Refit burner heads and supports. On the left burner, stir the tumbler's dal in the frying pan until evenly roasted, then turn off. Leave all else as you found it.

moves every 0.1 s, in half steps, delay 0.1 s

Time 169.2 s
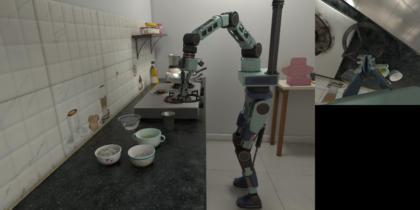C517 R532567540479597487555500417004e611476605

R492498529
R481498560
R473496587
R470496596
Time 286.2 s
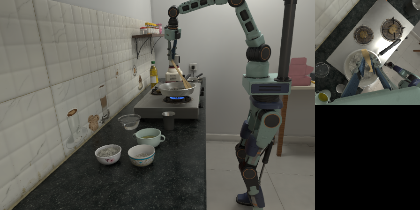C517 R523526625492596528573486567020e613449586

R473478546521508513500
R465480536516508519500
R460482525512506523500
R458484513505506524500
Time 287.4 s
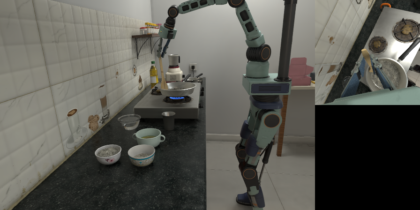C517 R505521626467590529586515549020e613449584

R529520456477508490500e498500501
R541520464481508484500
R551522471485506478500
R557516487492508475500
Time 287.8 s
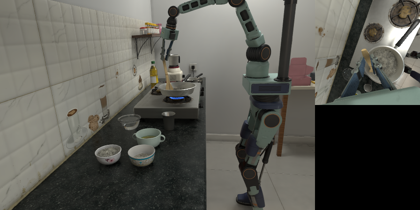C517 R513526617477596517590515542020e614449585

R561508505500508474500
R559498523510508477500
R549490540516508481500
R534484551521508487500
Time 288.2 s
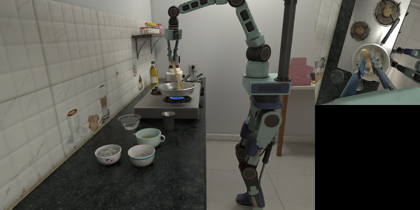C517 R525527619494598520593498537020e614449585

R516480556524508495500
R499476555524508501500e493506483
R484478550523508508500
R471484536517510515500
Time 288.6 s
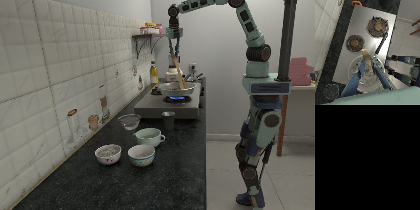C517 R527523631498593536595490530020e613450583

R465488521511510521500
R464494502500508522500
R469502482490508519500
R485510467485508511500
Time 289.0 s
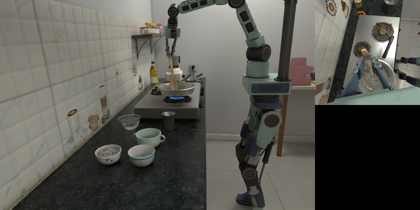C517 R520521634488591540597503522020e612450581

R506514463483508501500
R527508480491510493500
R536500505499510487500
R527498508503506490500
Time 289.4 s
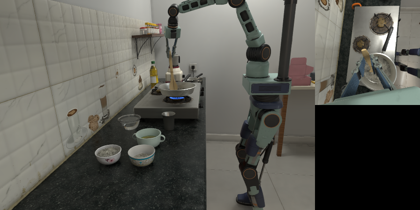C517 R523523629491594534599504515020e613450582

hold
R500500500
hold
hold
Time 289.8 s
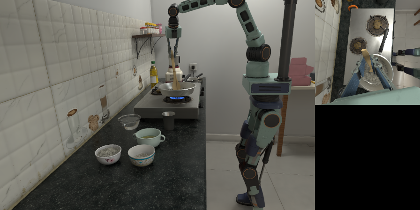C517 R525523630495594535599501513020e613450582

hold
hold
hold
R497500499
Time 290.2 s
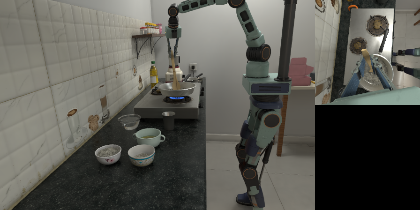C517 R525523630495594535599501514020e613450582

R484502493497504508500
R473504492496508517500
R473498509504508516500
R482490529513510512500
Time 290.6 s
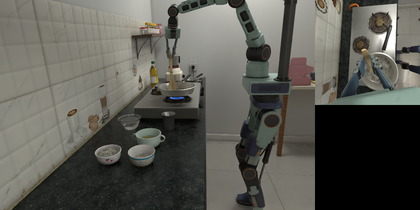C517 R521523629489594534599508510020e613450582

R498486542518510506500e495508483
R518484544518510497500
R536486539518510491500
R545490531515512485500
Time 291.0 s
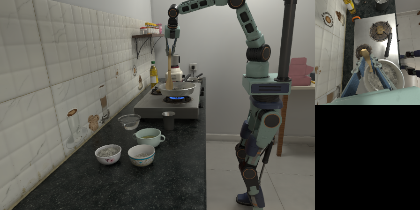C517 R522520638491588546600509503020e612451579

R551496514508512482500
R555500497500512478500
R556504484494512479500
R550508473488512481500
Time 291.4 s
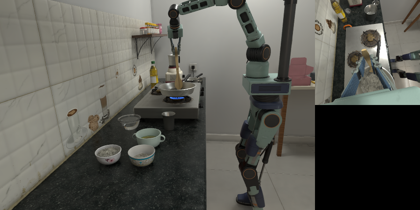C517 R533519640506587550600495495020e612451578

R541512464483512485500
R533514459483512490500
R523516452480512493500
R513518447478512498500
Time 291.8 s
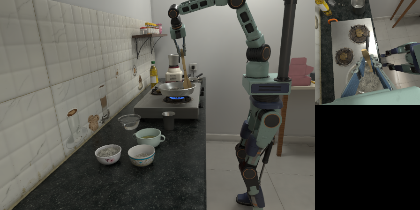C517 R542522632519591538598485488020e612451579

R498520447478512505500e498500501
R486520450480512510500e497500499
R472518458484510513500e498500501
R462514470488510518500e499500503
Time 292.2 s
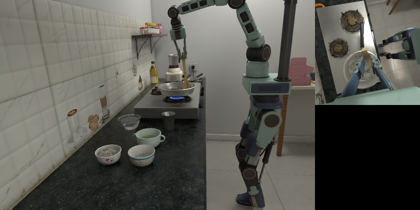C517 R541526620517596522597487482020e612451579

R455510484492512523500
R453506496499512524500
R455500512505512522500
R460494525510510520500
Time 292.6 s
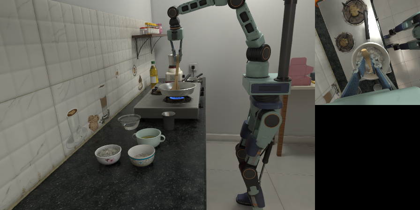C517 R531528618504598518596501474020e612451579

R468490539516510517500
R480486545521512513500
R496482549522512506500
R510480550522510500500
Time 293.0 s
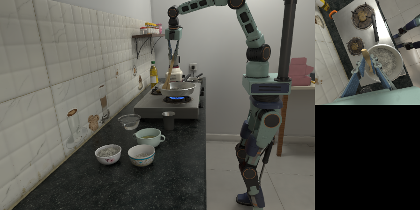C517 R525526626495595530593515466020e612451578

R523480547521512494500e494510481
R534482540520512490500
R543484530515512485500
R550484523512512482500
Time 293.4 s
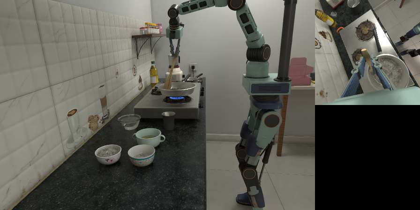C517 R531522636503590543591516461020e611453575

R554488510507510480500
R555494497500510478500
R551498481494512481500
R545502468489512483500
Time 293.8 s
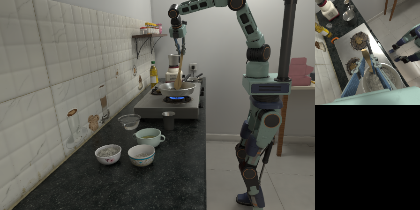C517 R542520637519587545589504454020e611453574

R532506457482512488500e496502502
R521510450478512494500e496502502
R505514448478510500500
R492516449479510506500
